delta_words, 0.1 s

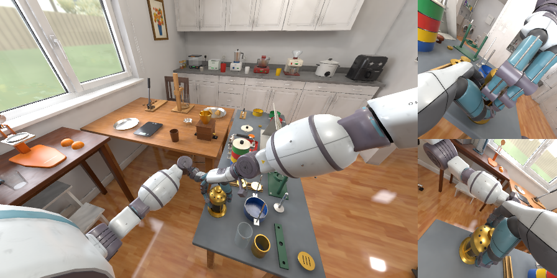R 33 576 373, -1 100 0, -90 -1 44, 101, tips 21 -3 153, 30 118 154, 7 119 155. L 42 648 375, 28 42 -86, -95 0 -31, 49, tips 21 -21 153, 29 -90 154, 6 -91 155. Base. Camera 700, 0 59 81, 100 0 0

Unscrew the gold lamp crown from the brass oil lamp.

R right 2 down 1 cw 8 open 1t500500500m499500500 L near 1 tipaway 0 close 15t503468493i500520495m500510497
